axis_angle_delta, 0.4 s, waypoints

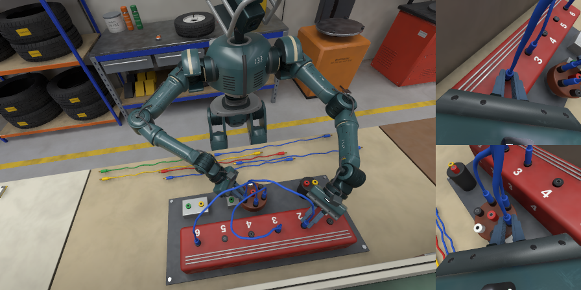R 537 -85 111, 37 62 -69, 86 -50 2, 14. L 675 109 129, 36 -62 -70, -87 -50 0, 14. Base. Camera 870 -172 832, -65 2 -76, 13 99 -8

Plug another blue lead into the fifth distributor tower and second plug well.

right position: -0.2 0.0 -2.3; rotation: -0.64 0.77 0.00 2.5; gripper: 0.0
left position: 0.0 0.1 -2.2; rotation: 0.80 0.59 -0.14 2.3; gripper: 0.0
base: 0.0 0.1 0.0
